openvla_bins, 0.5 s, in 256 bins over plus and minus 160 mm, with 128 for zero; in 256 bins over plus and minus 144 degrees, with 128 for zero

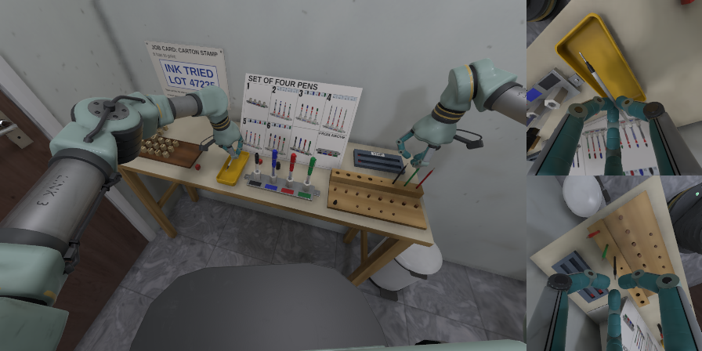R 451 -47 628, 0 66 75, -97 18 -16, 14, tips 0 -15 133, 13 7 133, -13 8 133. L -105 -83 773, 17 51 84, -93 -19 30, 2, tips 0 11 147, 7 -5 146, -5 -5 146. Base. Camera 595, 0 -66 -75

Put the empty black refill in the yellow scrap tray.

128 128 128 128 128 128 25 128 128 128 128 128 128 128 128 128 128 141 144 128 128 128 0 128 128 128 128 128 128 128 128 128 128 128 128
